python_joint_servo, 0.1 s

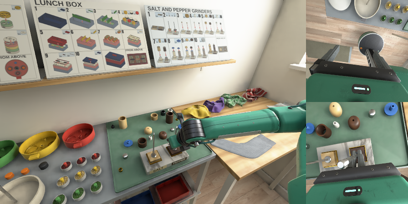R joints 101 68 -114 135 -126 68 75, 500 -293 71, 50 0 -87, 0 -100 0, 6. L joints 138 80 -97 128 123 -116 55, 335 382 336, 0 0 -100, 0 -100 0, 110. Torso joints 602. Base. Head -22 30. Camera 137 -34 568, 80 -32 -50, -37 -93 0
right.servo_j([1.762, 1.195, -1.988, 2.355, -2.207, 1.179, 1.318])
right.gripper.move(0.006)
left.servo_j([2.412, 1.403, -1.697, 2.231, 2.153, -2.019, 0.957])
left.gripper.move(0.110)
torso.move(0.602)
base.move(0.000, 0.000, 0.000)
head.move(-0.382, 0.524)

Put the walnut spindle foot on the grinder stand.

right.servo_j([1.759, 1.193, -1.990, 2.355, -2.211, 1.178, 1.321])
right.gripper.move(0.032)
left.servo_j([2.413, 1.403, -1.696, 2.231, 2.154, -2.019, 0.957])
head.move(-0.382, 0.525)
